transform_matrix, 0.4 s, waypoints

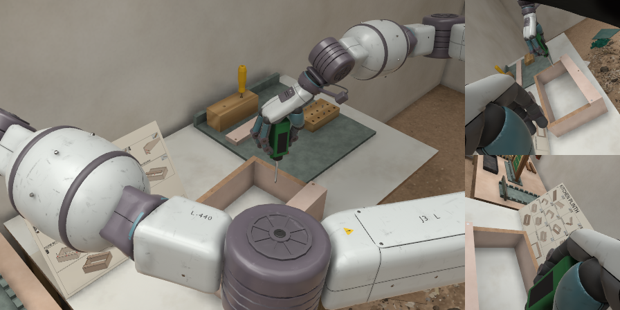R 617 -20 283, 1 -1 -100, 76 65 0, 34, tips 10 30 152, 34 82 154, 10 87 155. L 749 474 407, 0 0 -100, 8 100 0, 51, tips 21 -22 153, 30 -93 155, 6 -93 155. Base. Camera 189 902 1078, 40 -66 -63, -85 -52 0
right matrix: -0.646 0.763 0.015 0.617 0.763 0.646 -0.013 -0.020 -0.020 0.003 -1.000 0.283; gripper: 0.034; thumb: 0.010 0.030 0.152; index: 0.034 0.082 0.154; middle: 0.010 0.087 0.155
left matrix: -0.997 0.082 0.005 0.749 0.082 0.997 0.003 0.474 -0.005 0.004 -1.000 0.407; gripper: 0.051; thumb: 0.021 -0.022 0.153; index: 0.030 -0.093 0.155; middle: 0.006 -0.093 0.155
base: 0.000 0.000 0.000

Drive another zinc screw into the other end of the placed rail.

right matrix: -0.758 0.652 0.012 0.627 0.652 0.758 -0.009 -0.122 -0.015 0.001 -1.000 0.281; gripper: 0.019; thumb: 0.016 0.070 0.138; index: 0.031 0.065 0.148; middle: 0.008 0.065 0.146
left matrix: -0.997 0.082 0.004 0.749 0.082 0.997 0.004 0.474 -0.004 0.004 -1.000 0.407; middle: 0.005 -0.093 0.155
